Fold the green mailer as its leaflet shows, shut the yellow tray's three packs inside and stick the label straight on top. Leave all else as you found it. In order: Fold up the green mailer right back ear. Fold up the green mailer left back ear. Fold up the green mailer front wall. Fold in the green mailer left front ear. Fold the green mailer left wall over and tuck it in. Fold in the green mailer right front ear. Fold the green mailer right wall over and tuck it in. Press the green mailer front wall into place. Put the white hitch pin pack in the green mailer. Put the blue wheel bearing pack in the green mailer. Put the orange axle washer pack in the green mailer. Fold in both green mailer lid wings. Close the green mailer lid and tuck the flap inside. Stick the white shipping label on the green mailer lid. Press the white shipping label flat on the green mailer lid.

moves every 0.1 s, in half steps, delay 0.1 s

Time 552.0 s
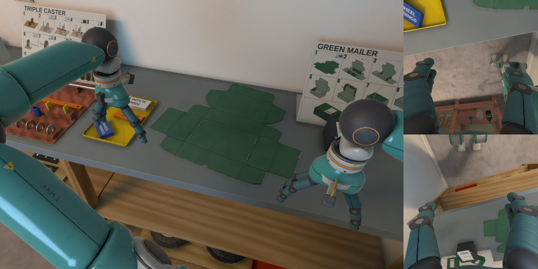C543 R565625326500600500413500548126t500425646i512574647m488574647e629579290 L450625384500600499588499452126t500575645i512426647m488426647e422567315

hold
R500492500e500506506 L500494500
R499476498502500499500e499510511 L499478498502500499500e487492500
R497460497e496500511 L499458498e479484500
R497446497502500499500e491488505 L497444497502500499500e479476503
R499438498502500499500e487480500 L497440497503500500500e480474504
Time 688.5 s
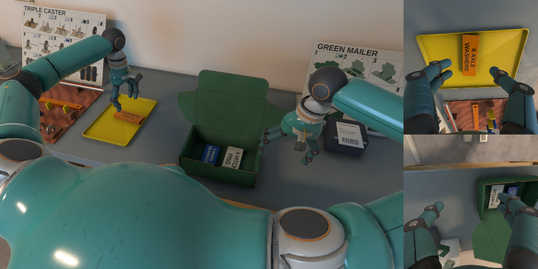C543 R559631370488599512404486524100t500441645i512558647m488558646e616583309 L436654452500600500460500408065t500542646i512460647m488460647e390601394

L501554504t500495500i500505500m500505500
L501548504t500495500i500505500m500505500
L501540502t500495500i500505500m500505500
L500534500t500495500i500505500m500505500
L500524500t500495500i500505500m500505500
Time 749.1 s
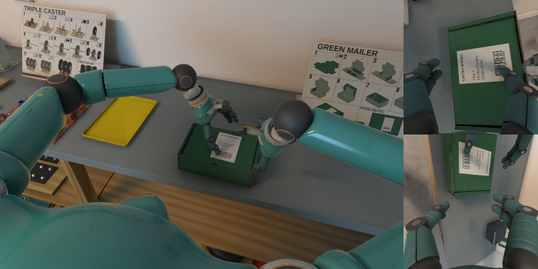C543 R544630374498585552518449584079t500451646i512548647m488548647e605586299 L524647405554584495457522412110t500564645i512436646m488437647e422595383

L554504477
L542518485
L517518498
L501518504
L498516504
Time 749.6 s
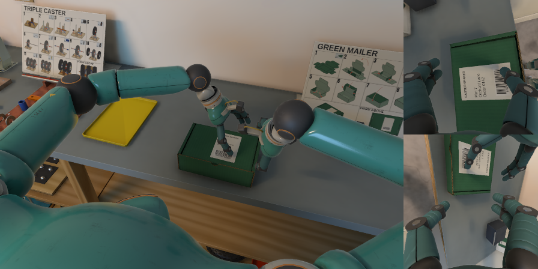C543 R544630374498585552518449584079t500451646i512548647m488548647e605586299 L533648402554584496457523412110t500564645i512436646m488437647e430597382

L500510503
L500502500
L501484502
L505466509
L515476532
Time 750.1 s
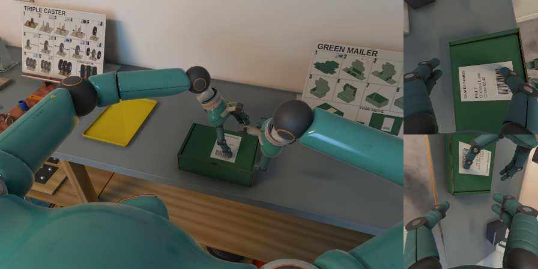C543 R544630374498585552518449584079t500451646i512548647m488548647e605586299 L533647403554584495457523412110t500564645i512436646m488437647e430596382

L522504550
L517518538
L506518516
L501516504
L500516503
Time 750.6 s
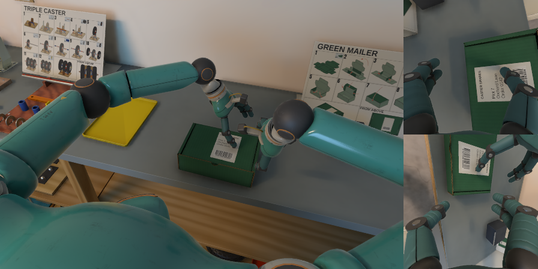C543 R544630374498585552518449584079t500451646i512548647m488548647e605586299 L536648411554584495457523412110t500564645i512436646m488437647e438598380

L501510502
L500508500
hold
hold
hold
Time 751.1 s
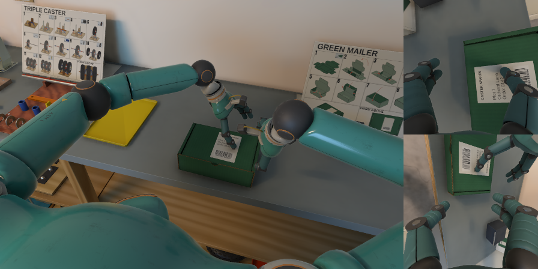C543 R544630374498585552518449584079t500451646i512548647m488548647e605586299 L536649411554584495457522412110t500564645i512436646m488437647e438599380

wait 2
R502498499 Lt500499501
hold
R500500500
hold
R500500500
L501492502e494488502
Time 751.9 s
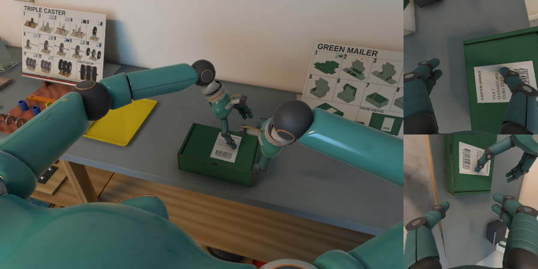C543 R544630373498585552517449584079t500451646i512548647m488548647e605586299 L536649410554584494457522412110t500564646i512436646m488437647e438599380

L498466501e493474504
L484442506502500496500e474470507
L459436514499502490500t500501499e447478512
L436446521497502487500
L424452526495502485500
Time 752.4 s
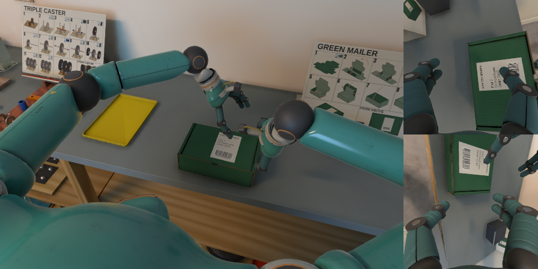C543 R544630373498585552518449584079t500451646i512548647m488548647e605586299 L529636413558581494458524412110t500564645i512436646m488437647e428593382

L422450525495502485500
L422454525494504487500
L423454524495504485500
L424454526495502485500e435496495
L440464520495502488500
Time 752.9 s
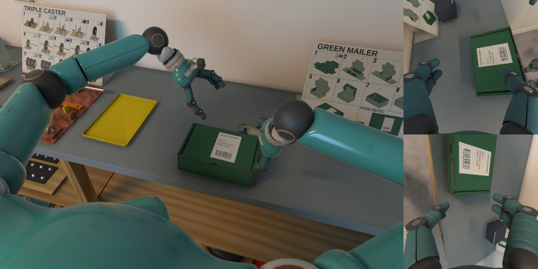C543 R544630373498585552517449584079t500451646i512548647m488548647e605586299 L508623420569572490460526412110t500564645i512436646m488437647e408593383

L471482509
hold
hold
hold
hold
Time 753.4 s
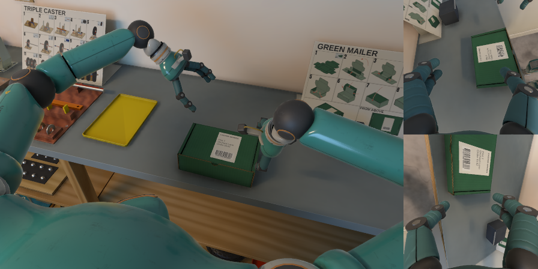C543 R544630373498585552518449584079t500451646i512548647m488548647e605586299 L504620421571570488460526412110t500564645i512436646m488437647e405593382

hold
hold
hold
hold
hold
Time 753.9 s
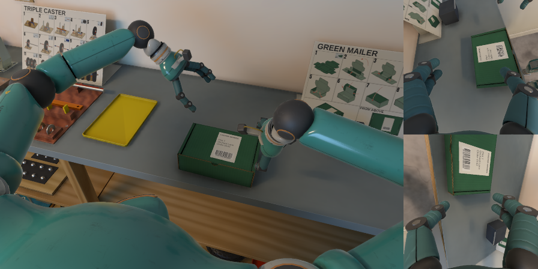C543 R544630373498585552518449584079t500451646i512548647m488548647e605586299 L504620421570570488460526412110t500564645i512436646m488437647e405593382

hold
hold
hold
hold
hold
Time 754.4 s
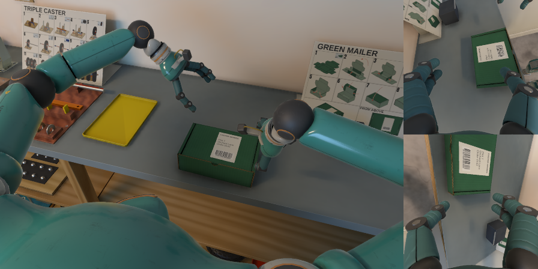C543 R544630373498585552517449584079t500451646i512548647m488548647e605586299 L504620421571570488460526412110t500564645i512436646m488437647e405593382

done
